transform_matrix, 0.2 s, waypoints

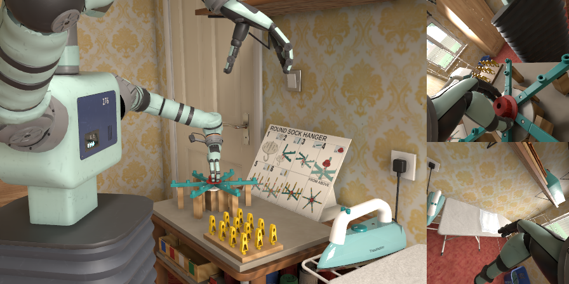R 453 -146 538, 0 0 -100, 100 0 0, 81, tips 13 -10 103, 18 89 104, 3 90 105. L 219 562 130, -1 0 -100, -34 94 0, 44, tips 12 -11 104, 18 -68 105, 3 -67 105. Base. Camera 534 -905 567, -20 96 -20, 98 20 -3
right matrix: -0.001 1.000 -0.001 0.453 1.000 0.001 0.001 -0.146 0.001 -0.001 -1.000 0.538; gripper: 0.081; thumb: 0.013 -0.010 0.103; index: 0.018 0.089 0.104; middle: 0.003 0.090 0.105
left matrix: -0.939 -0.343 -0.007 0.219 -0.343 0.939 -0.001 0.562 0.007 0.001 -1.000 0.130; gripper: 0.044; thumb: 0.012 -0.011 0.104; index: 0.018 -0.068 0.105; middle: 0.003 -0.067 0.105
base: 0.000 0.000 0.000

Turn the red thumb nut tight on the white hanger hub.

left matrix: -0.707 -0.708 -0.001 0.219 -0.708 0.707 0.002 0.561 -0.001 0.003 -1.000 0.131; gripper: 0.045; thumb: 0.012 -0.010 0.104; middle: 0.003 -0.068 0.105
